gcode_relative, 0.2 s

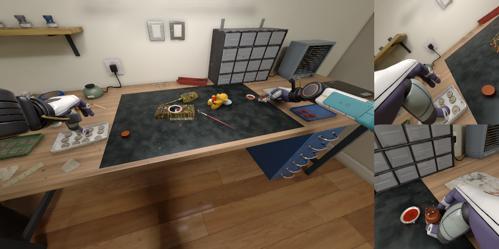R 694 -548 15, 49 55 -67, 74 -67 0, 7, tips 16 30 123, 15 71 123, 7 33 70, -8 29 64, -17 31 57. L 551 234 102, 34 2 -94, -94 -5 -34, 50, tips 15 -15 122, 24 -80 123, 6 -80 123, -8 -31 78, -19 -32 70. Camera 186 -17 356, 74 -15 -66, -20 -98 0

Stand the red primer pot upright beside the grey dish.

T1 G91 G1 X-0.1 Y0.2 Z0.0 A0.0 B0.0 C0.0 S0.0
T1 M100 (thumb) 0.4 -5.9 2.6
T1 M100 (index) -0.5 4.5 0.5
T1 M100 (little) -0.1 -0.3 -0.9
T2 G91 G1 X-0.7 Y0.3 Z0.0 A0.0 B0.0 C0.0 S50.2
